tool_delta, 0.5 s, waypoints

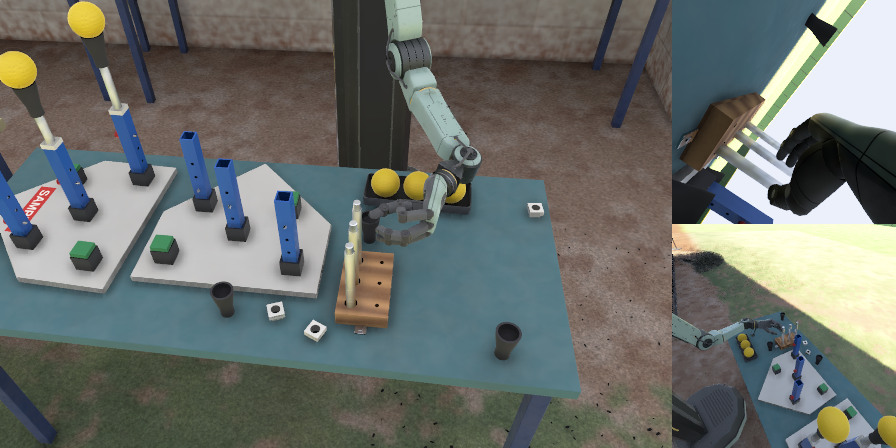R 67 849 851, -98 0 -20, 20 0 -98, 38, tips 20 28 149, 30 85 150, 8 85 149, -13 48 80. Base. Camera 991, -2 71 71, 100 3 0

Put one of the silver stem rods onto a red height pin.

R501500544499500500501t500500500i500500500m500500500r500500500 B500500500
